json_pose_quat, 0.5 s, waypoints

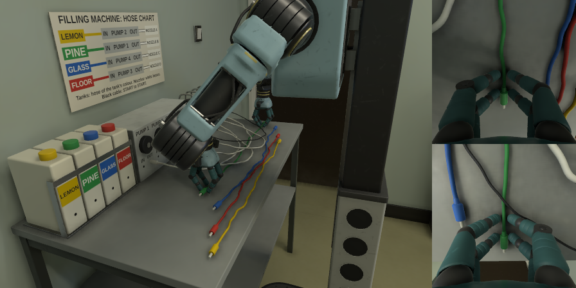R 333 -628 16, 0 5 -100, 100 0 0, 10, tips 19 -13 131, 19 13 131, -19 15 131, -19 -15 131. L 332 35 16, -1 -5 -100, -100 6 1, 10, tips 19 13 131, 19 -13 131, -19 -15 131, -19 15 131. Base. Camera -61 815 501, 39 -85 -37, -92 -40 -5
{"right": {"position": [0.333, -0.628, 0.016], "rotation": [0.017, -0.708, -0.706, -0.018], "gripper": 0.010, "thumb": [0.019, -0.013, 0.131], "index": [0.019, 0.013, 0.131], "middle": [-0.019, 0.015, 0.131], "ring": [-0.019, -0.015, 0.131]}, "left": {"position": [0.332, 0.035, 0.016], "rotation": [0.020, 0.685, -0.728, 0.015], "gripper": 0.010, "thumb": [0.019, 0.013, 0.131], "index": [0.019, -0.013, 0.131], "middle": [-0.019, -0.015, 0.131], "ring": [-0.019, 0.015, 0.131]}, "base": [0.000, 0.000, 0.000]}

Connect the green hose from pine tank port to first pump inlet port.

{"right": {"position": [0.333, -0.628, 0.014], "rotation": [0.019, -0.708, -0.706, -0.019], "gripper": 0.000, "thumb": [0.019, -0.003, 0.131], "index": [0.019, 0.004, 0.131], "middle": [-0.019, 0.015, 0.132], "ring": [-0.019, -0.016, 0.131]}, "left": {"position": [0.332, 0.035, 0.014], "rotation": [0.021, 0.685, -0.728, 0.015], "gripper": 0.000, "thumb": [0.019, 0.004, 0.131], "index": [0.019, -0.004, 0.131], "middle": [-0.019, -0.014, 0.131], "ring": [-0.019, 0.013, 0.132]}}
